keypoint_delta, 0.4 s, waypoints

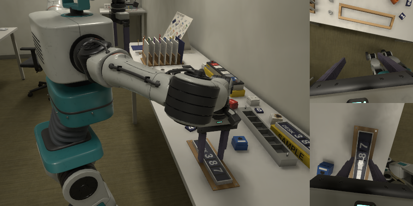R 190 547 662, 0 100 0, -98 0 -20, 59. L -167 324 1228, 0 100 0, 51 0 -86, 128. Base. Camera 568, 0 46 89, 100 0 0

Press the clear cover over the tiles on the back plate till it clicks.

R500491500507500501494500498 L500500500 B500500500
